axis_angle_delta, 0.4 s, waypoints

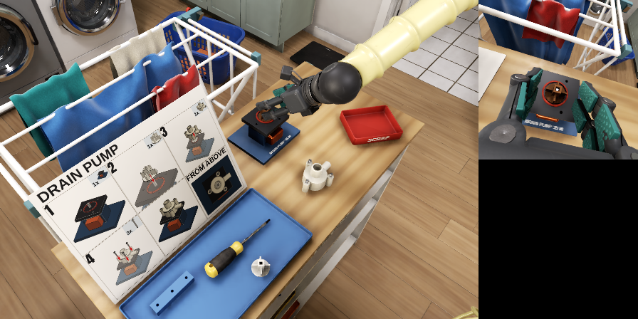R 778 -251 150, 71 -8 -70, -11 -99 0, 58. Camera 418 387 817, 37 -51 -78, -80 -60 0

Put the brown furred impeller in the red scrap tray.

position: 3.1 -0.5 -3.0; rotation: 0.54 -0.84 -0.07 0.1
